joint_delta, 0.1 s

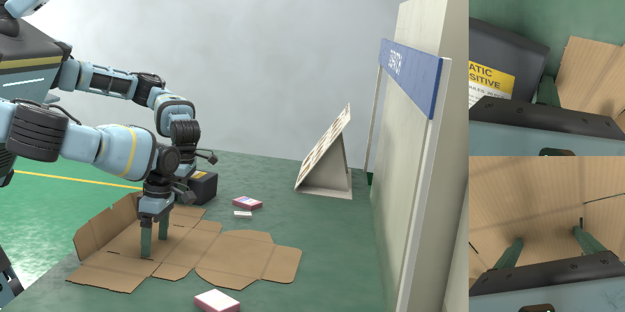R joints 109 14 -103 78 -93 75 -115, 536 -49 15, 0 0 -100, 0 -100 0, 100. L joints 102 50 -94 101 75 -82 54, 491 285 16, 0 10 -100, 0 -100 -10, 0. Torso joints 418. Base. Camera 962 -1236 552, -20 95 -24, 97 23 9

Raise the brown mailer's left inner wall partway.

R487494494483493488493500 L492501503490502514489500 T499 B500500500
